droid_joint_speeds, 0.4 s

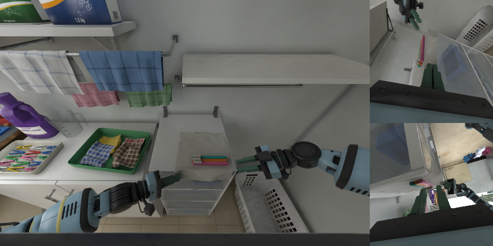R joints 86 74 -96 112 138 -38 -84, 400 -225 929, 10 83 -54, -99 13 1, 25. L joints 40 48 -67 119 34 -6 102, 371 33 882, 42 -88 -23, -22 15 -96, 2. Torso joints 473. Base. Head 0 43. Camera 152 0 1398, 73 0 -68, 0 -100 0

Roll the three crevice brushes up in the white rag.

[-0.57, 0.09, 0.23, -0.17, 0.91, -0.07, -0.95, 0.77, 0.00, 0.00, 0.00, 0.00, 0.00, 0.00, 0.00, 1.00, 0.000, 0.000, 0.000, 0.000, 0.00, 0.00]
